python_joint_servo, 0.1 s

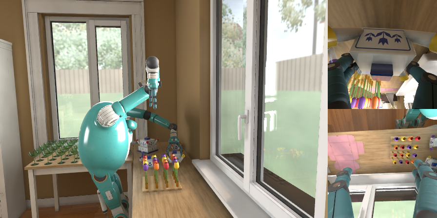R joints 127 9 78 101 55 116 -7, 288 -418 557, 0 0 -100, 0 100 0, 126, tips 0 -75 146, 12 74 147, -12 74 147. L joints 72 47 -78 78 -74 56 26, 502 106 94, -4 -45 -89, 99 -15 3, 88, tips 0 52 146, 12 -53 147, -12 -53 147. Torso joints 487. Base. Camera 180 -1610 656, 14 99 -10, 99 -14 -2
right.servo_j([2.222, 0.154, 1.357, 1.758, 0.953, 2.023, -0.121])
right.gripper.move(0.126)
right.move_thumb(0.000, -0.075, 0.146)
right.move_index(0.012, 0.074, 0.147)
right.move_middle(-0.012, 0.074, 0.147)
left.servo_j([1.253, 0.829, -1.361, 1.363, -1.295, 0.980, 0.454])
left.gripper.move(0.088)
left.move_thumb(0.000, 0.052, 0.146)
left.move_index(0.012, -0.053, 0.147)
left.move_middle(-0.012, -0.053, 0.147)
torso.move(0.487)
base.move(0.000, 0.000, 0.000)

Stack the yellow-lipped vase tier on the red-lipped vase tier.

right.servo_j([2.221, 0.153, 1.358, 1.760, 0.953, 2.022, -0.122])
left.servo_j([1.286, 0.929, -1.359, 1.459, -1.305, 1.092, 0.268])
left.gripper.move(0.074)
left.move_thumb(0.000, 0.024, 0.143)
left.move_index(0.012, -0.030, 0.146)
left.move_middle(-0.012, -0.029, 0.146)
